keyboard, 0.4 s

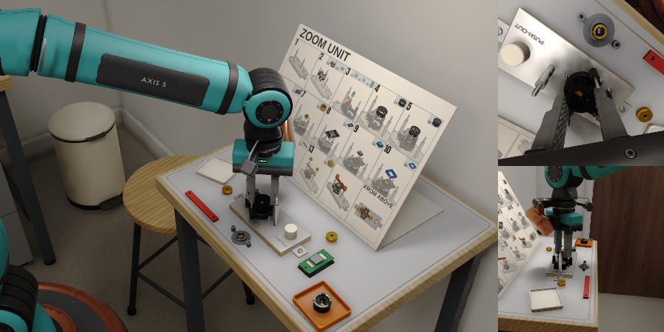R 21 757 865, -1 100 0, -99 -1 10, 31. Camera 814, 0 62 79, 100 1 0

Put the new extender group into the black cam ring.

> a1 f5 x10
